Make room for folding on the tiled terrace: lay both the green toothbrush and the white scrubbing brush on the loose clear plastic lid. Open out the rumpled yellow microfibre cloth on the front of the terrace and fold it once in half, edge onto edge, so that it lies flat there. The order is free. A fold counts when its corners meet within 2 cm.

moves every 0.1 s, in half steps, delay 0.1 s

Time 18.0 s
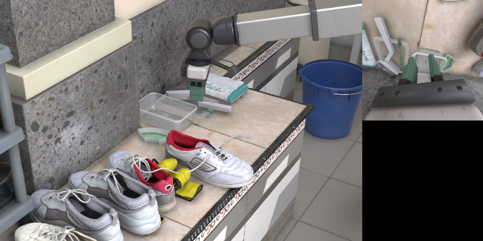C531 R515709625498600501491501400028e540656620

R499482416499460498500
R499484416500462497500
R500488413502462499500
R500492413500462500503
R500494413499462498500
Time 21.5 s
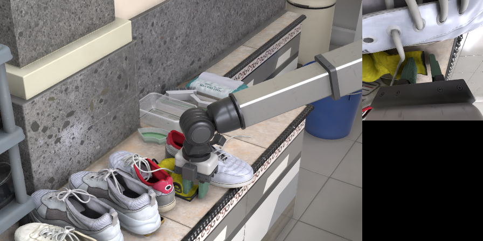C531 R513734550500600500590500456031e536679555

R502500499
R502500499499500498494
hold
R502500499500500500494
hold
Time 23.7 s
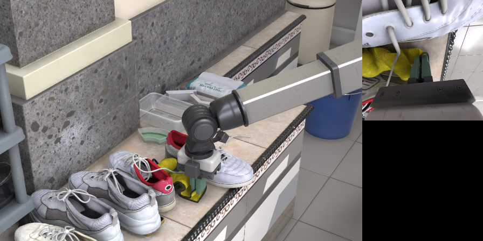C531 R516728548500600501590500455003e540671553

R536402484
R533394487500504500500
R525394490500508500500
R515392496500510500500
R506390501500514500500
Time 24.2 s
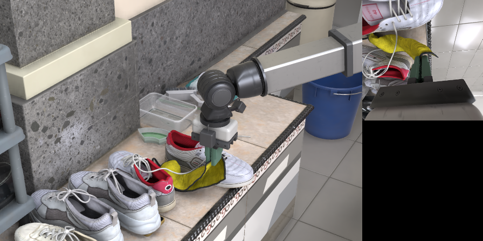C531 R524701544500600501588500452003e548647551

R499388506500516500500
R498390510500518500500
R496390511500518500500
R498392514500518500500
R503396526500518500500
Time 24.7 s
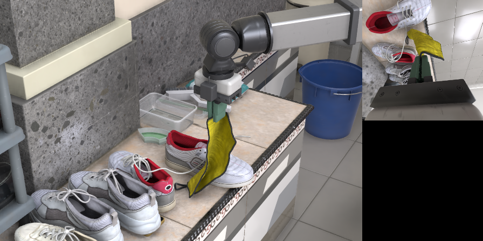C531 R524671547500600500580500440003e547621553

R508402542500516500500
R516420564500512500500
R524440581500508500500
R531464593500506500500
R534482596500508500500
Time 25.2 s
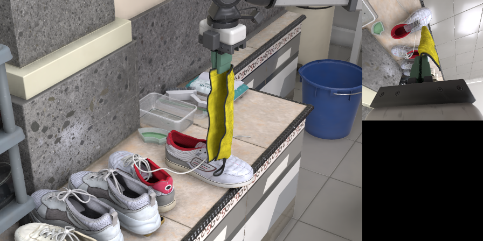C531 R527652560500600500573500432003e551605565

R537502591503516500500
R538516580503524500500
R537528565500530500500
R534532555500532500500
R527528537500526500500
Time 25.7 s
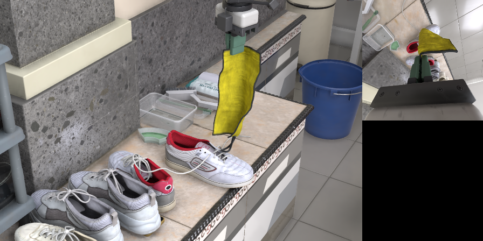C531 R538654584500600499558500419003e563609588

R518518522502516499500
R508506509502508499500
hold
hold
hold
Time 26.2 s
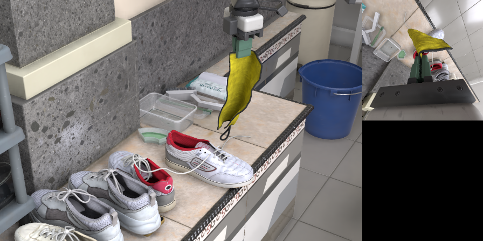C531 R541658589501600500549500413003e565611591

hold
hold
R502498499501502502500
hold
hold
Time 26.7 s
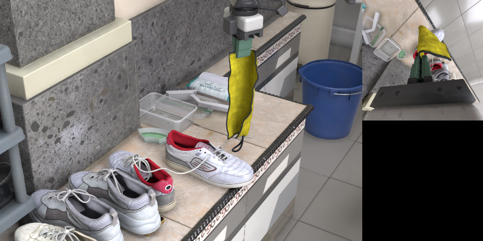C531 R541658589500600500549500413003e565611591

hold
hold
hold
hold
R503506503500502500500
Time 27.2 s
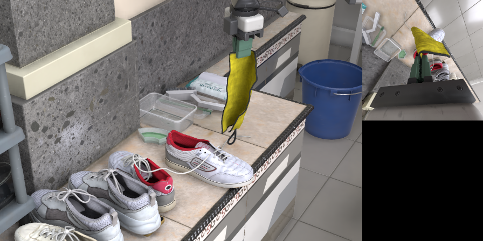C531 R541658589500600501549500413003e565611591

R506520511500506500500
R511540520500510500500
R516556526500512500500
R519564533500514500500
R523564541500514500500
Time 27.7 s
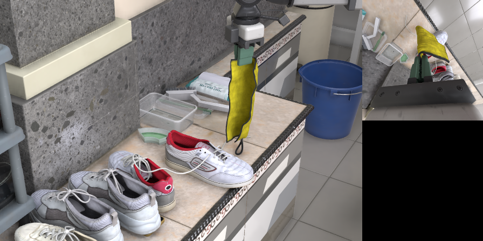C531 R544668594500600500543500410003e568622596

R526560546500510500500
R528554551501506502500
R531548555
R534544558500502500500
R532542559
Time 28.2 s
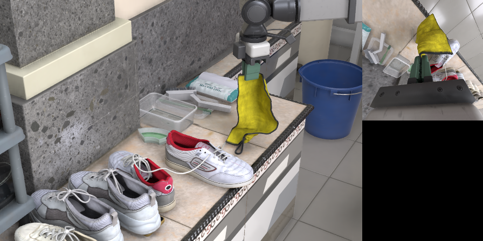C531 R551684607500600500537500407003e576635608

R531544557500504500500
R531546557500506500500
R531550557502508499500
R528550554502510499500
R527550553501510502500
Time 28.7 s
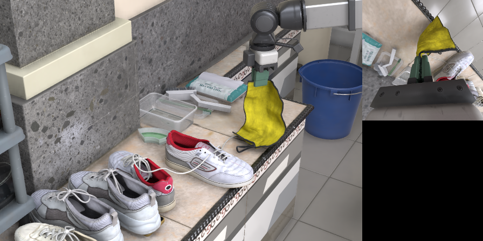C531 R559698623500600500532500405003e584647622

R524552552500514500500
R520554551497520500500
R513552548497526500500
R511552545497530500500
R508552545494534499500
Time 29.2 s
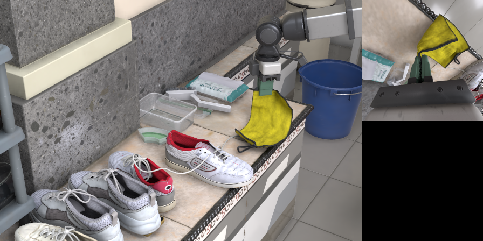C531 R564713637500600498515498401003e588660635

R505554542492536499500
R504548537490536500500
R503544533488536502500
R502536532487538503500
R503532529484536503500
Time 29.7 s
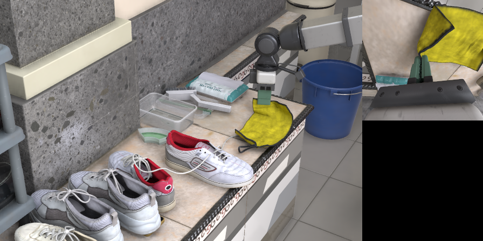C531 R566727647497599489483488402003e590672648

R509524531483532504500
R513518533479528506500
R514510527482522507500
R512502521487514506500
R506498511493506503500
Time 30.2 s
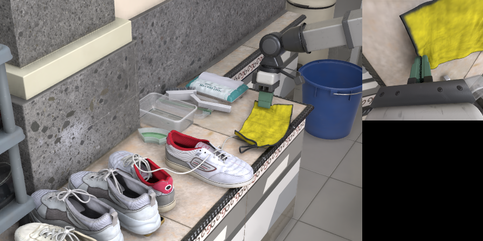C531 R568732655488596474460472413003e596677660

hold
hold
hold
hold
hold
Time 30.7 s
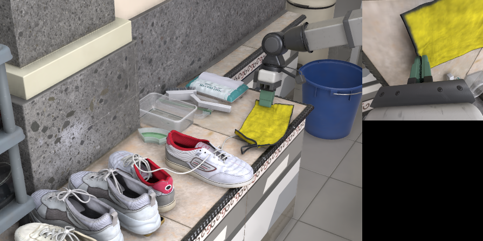C531 R569732657487595472459469414003e597678661

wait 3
R502494499500502500525
R503490500
R504484505504504499500
R506478508509508495500
R512464511517514492500
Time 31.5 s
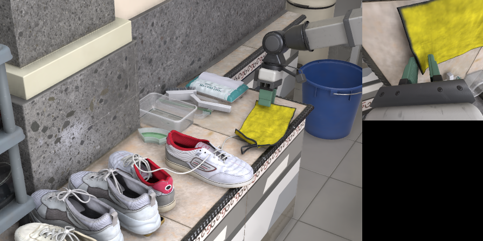C531 R569730657487596475457472414028e597675661

R519454511523516487500
R525454493526512484500
R530462476526508484500
R524474473521502488500
R517484479513500494500
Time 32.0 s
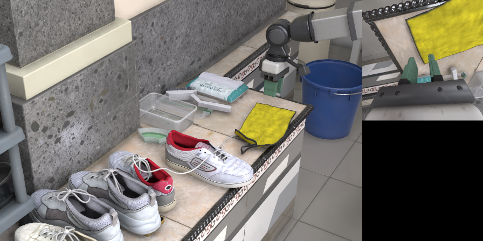C531 R575721656498600496446495416028e599665649

R507492489506500498500
hold
hold
hold
R500506497500498500500
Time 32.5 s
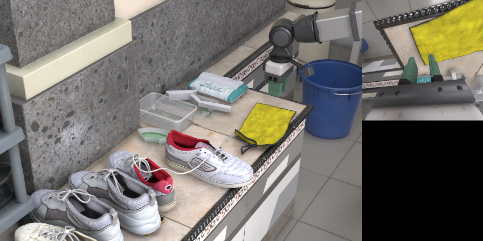C531 R577719654499600500446500416028e599664647

R499516496500494500500
R497530493500488500500
R495544491500484500500
R495550494500486500500
R496546495500490500500
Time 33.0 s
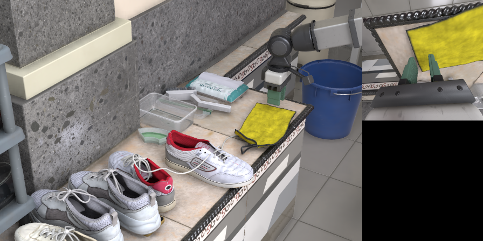C531 R576729653500600500455500411028e598672646

R500534497
R502520499
R500510500
R500502500500500500497
R500500500500500500494
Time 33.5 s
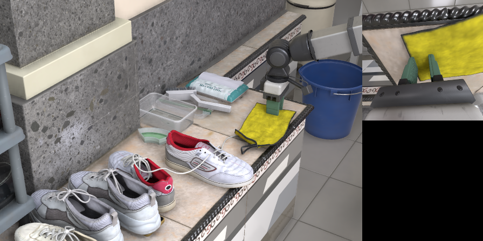C531 R575735652500600500457500410028e598677646

hold
R499500498500500500494
hold
R502500499502500499494
hold
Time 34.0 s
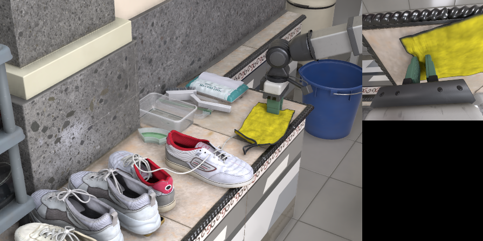C531 R575735652500600500457500410010e598677646

R500502500500500500497
hold
R500500500500500500497
hold
hold
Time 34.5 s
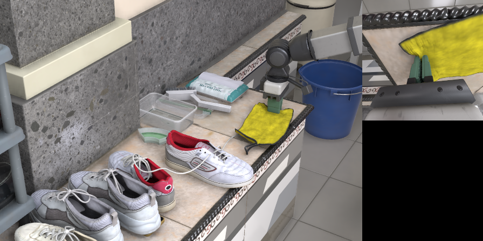C531 R575735652500600500457500410004e598677646

hold
R499490496
R497478493502500499504
R493460485504500499500
R488442476506500498500
R484436464506500498500
R480442452
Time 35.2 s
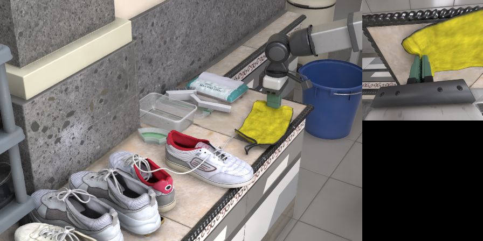C531 R573725648501600503457503410004e595668640

R476450445503500497500
R473462437503498497500
R469480433504498499500
R471498429504498499500
R472514430504498499500
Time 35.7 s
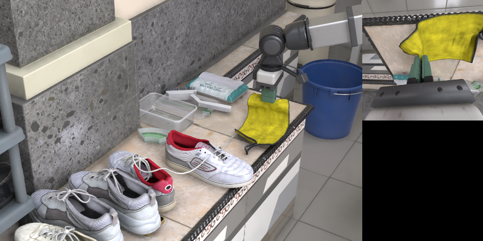C531 R566716632503600507458507409004e587662624

R473526434504500499500
R475534443505500496500
R480538452505500496500
R484538461504500499500
R489538470504500499500
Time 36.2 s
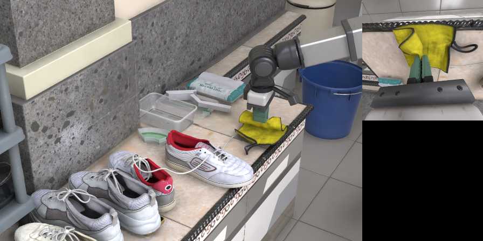C531 R559725617505599511459512410004e580670610

R492532478
R494522487
R498510494
hold
hold
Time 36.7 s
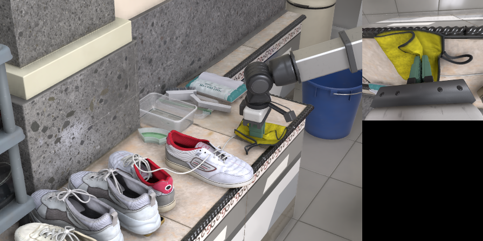C531 R558732613506599512459513410004e578676607

hold
R500494500502498499540
R499492498500498500540
R498494494494500502540
R494498487487500506528
R488498469483500508500
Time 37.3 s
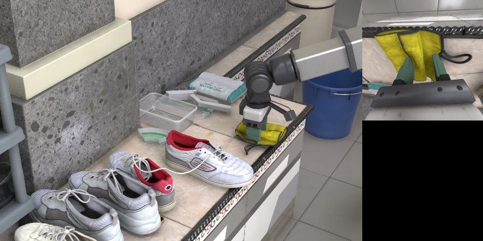C531 R557731612505599509459510409044e578675608

R478498451485500507500
R474496439491500505500
R473488437
R482452458
R493416485500500500516
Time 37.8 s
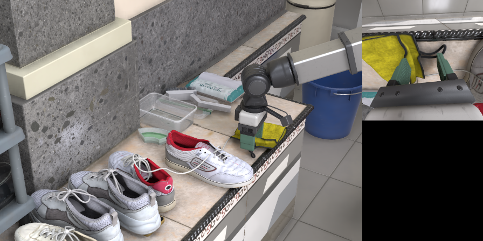C531 R551729599500600500459500409060e574671599

R507398512
R513396528500500500514
R516406536
R516422533500500500504
R513446526
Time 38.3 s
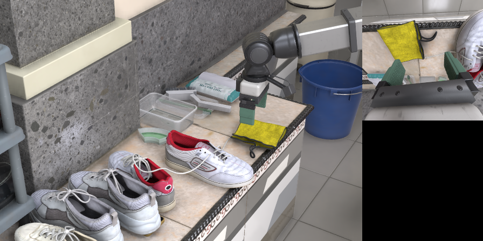C531 R553704604500600500459500409094e578650605

R508466517
R503482507
hold
hold
hold
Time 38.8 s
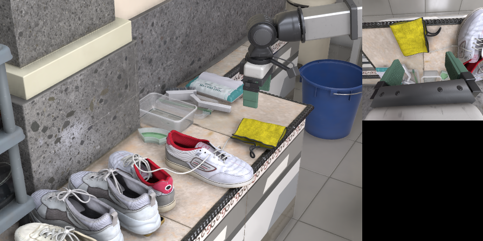C531 R555698607500600500459500409094e579646607

R500508500500500500494
R496520501
R490540503
R484560505500500500494
R479578509
R478586510500500500494
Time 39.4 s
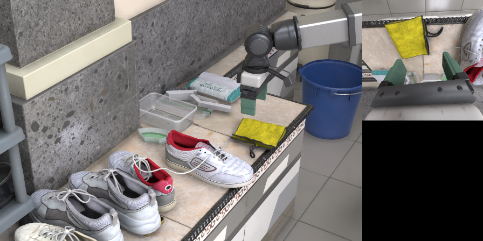C531 R552709608500600500459500409083e575658608

R481584508
R487576506500500500494
R491560505
R494548502501500502494
R497534500
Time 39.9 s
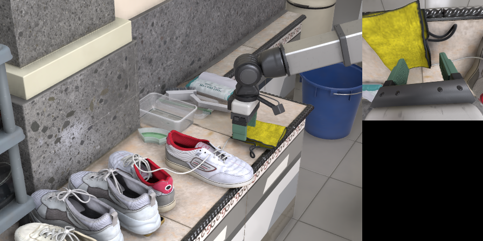C531 R547730610500600500459500409065e571675609

R502522499500500500494
R502510499
R500502500500500500494
hold
R500502497500500500494
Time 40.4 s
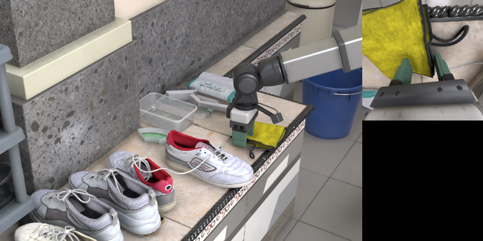C531 R547734610500600501459501409053e571677609

hold
R500502497498500501494
hold
R499502498497500500494
R499494498
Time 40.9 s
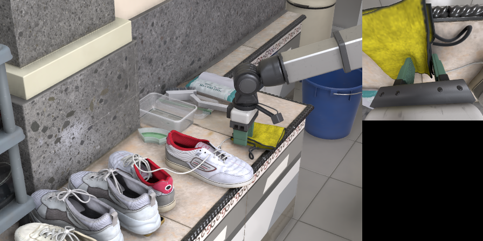C531 R547734610500600501459501409035e571678609

R499482498500500500494
R500460497
R502436496500500500519
R506414495
R509400492500500500540
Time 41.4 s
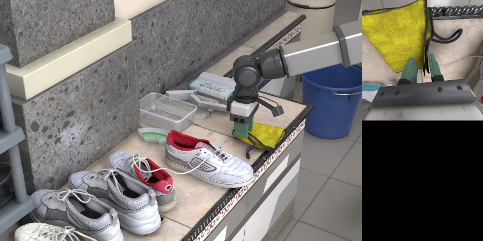C531 R548724610500600501459501409032e571666609

R511402491500500500535
R512412493500500500525
R509434495
R506456495
R502478496
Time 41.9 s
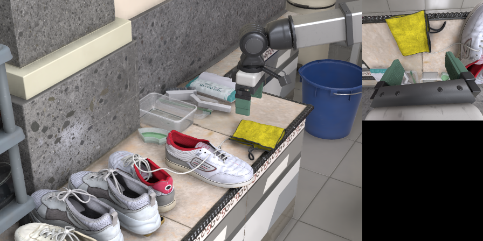C531 R550702608500600501459501409094e574649607

hold
hold
R501504502
R501514507500500500494
R498532514
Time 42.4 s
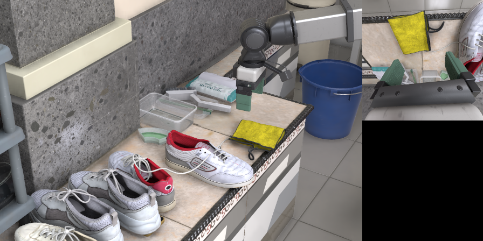C531 R550702608500600501459501409094e574650608

R497548518498502501494
R496564527
R495574529500500500494
R496580527
R498578520
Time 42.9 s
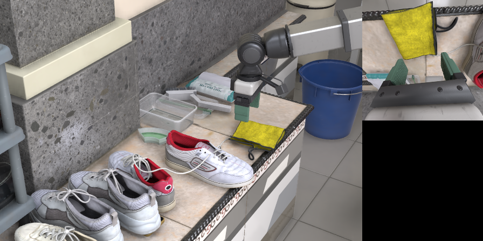C531 R549718615500600500459500409077e573666614

R500566513
R501552504
R501534502
R502520499
R502508499
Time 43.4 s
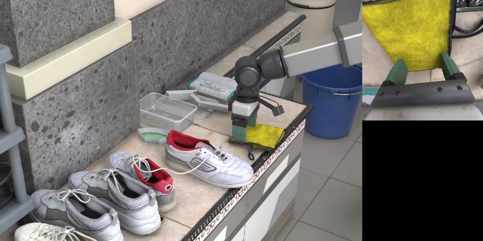C531 R549733617500600500459500409077e572677616

hold
hold
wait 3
R499488498
R499474498500500500503
R502450496500500500503
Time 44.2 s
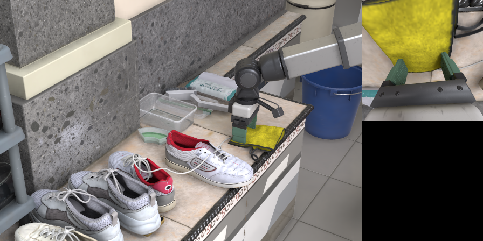C531 R549732617500600500459500409077e572676616

R505426491500500500509
R510408484
R517398479500500500516
R518406478
R518420481500500500518
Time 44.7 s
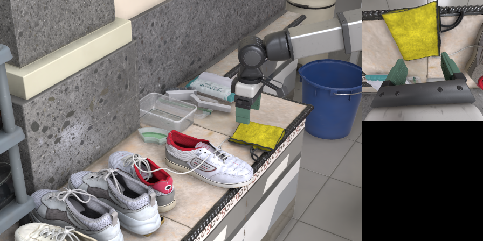C531 R551711614500600500459500409077e576655612

R512442486
R507464489
R503484495
hold
hold
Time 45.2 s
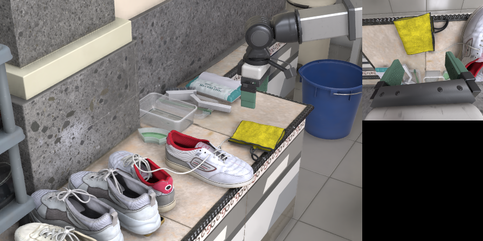C531 R554700611500600500459500409094e578648610

hold
hold
hold
hold
hold
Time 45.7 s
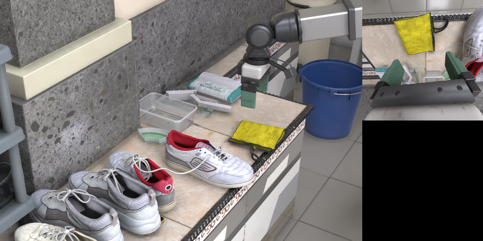C531 R554701611500600500459500409094e578648610

hold
hold
hold
hold
hold
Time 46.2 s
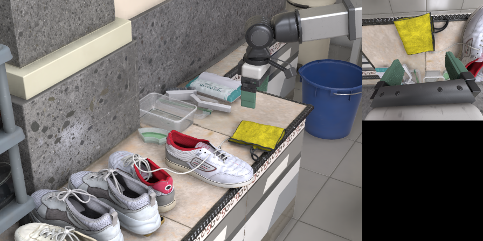C531 R554701611500600500459500409094e578648610

done
